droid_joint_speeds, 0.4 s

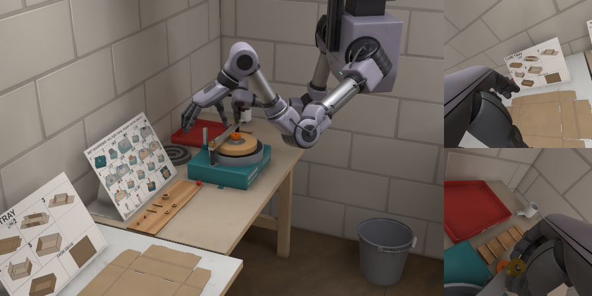R joints 4 8 103 -30 -110 90, 387 -420 188, 1 0 -100, -17 -98 0, 22, tips 14 27 124, 22 63 125, 5 64 125, -12 43 56, -28 40 51. L joints 54 27 97 28 -112 3, 593 425 527, 0 0 -100, -100 0 0, 96, tips 15 12 123, 26 -105 124, 5 -106 125, -16 -106 122, -40 -102 103. Torso joints 663. Base. Camera 725 1995 1202, -10 -90 -43, -99 12 -1

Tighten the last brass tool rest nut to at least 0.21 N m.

[0.02, -0.01, -0.03, -0.02, -0.03, 0.04, 0.93, 0.001, -0.019, 0.007, 0.000, 0.008, 0.003, 0.000, 0.005, 0.001, 0.000, 0.000, 0.000, 0.000, 0.000, 0.000, 0.00, 0.00, -0.01, 0.00, 0.00, 0.00, 0.00, 0.000, 0.000, 0.000, 0.000, 0.000, 0.000, 0.000, 0.000, 0.000, 0.000, 0.000, 0.000, 0.000, 0.000, 0.000, 0.000, 0.000, 0.000, 0.000]
